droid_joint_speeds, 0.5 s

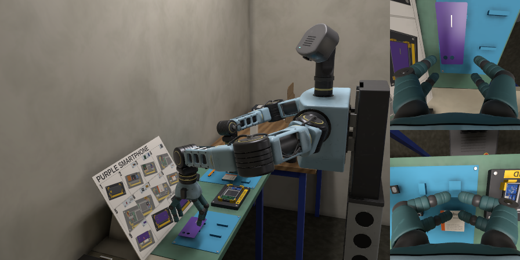R joints 66 37 -81 103 -97 99 157, 381 -127 842, -28 -7 -96, 1 100 -7, 10, tips 19 -13 108, 19 12 108, -19 13 108, -19 -12 108. L joints 106 74 -120 111 -91 74 -142, 427 341 874, 0 0 -100, -100 -4 0, 63, tips 19 40 131, 19 -40 131, -19 -40 131, -19 40 131. Torso joints 673. Base. Camera -43 1345 1512, 38 -88 -29, -92 -39 -4

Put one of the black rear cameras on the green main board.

[-0.06, 0.37, 0.07, -0.04, 0.05, -0.10, -0.43, 0.89, 0.000, 0.000, 0.000, 0.000, 0.000, 0.000, 0.000, 0.000, 0.000, 0.000, 0.000, 0.000, 0.00, 0.00, 0.00, 0.00, 0.00, 0.00, 0.00, 0.43, 0.000, 0.000, 0.000, 0.000, 0.000, 0.000, 0.000, 0.000, 0.000, 0.000, 0.000, 0.000, 0.000, 0.000, 0.000, 0.000]
